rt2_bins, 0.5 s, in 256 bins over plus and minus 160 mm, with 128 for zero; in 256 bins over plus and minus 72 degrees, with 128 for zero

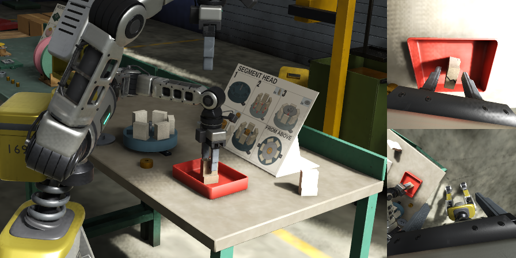R 341 18 485, 0 0 -100, 0 -100 0, 110. L 352 412 65, 0 0 -100, 45 -89 0, 50. Base. Camera 364 -1327 798, -4 94 -34, 100 5 4

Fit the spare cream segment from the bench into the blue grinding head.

0 128 128 128 128 128 128 0 143 127 161 128 126 126 140 128 128 128
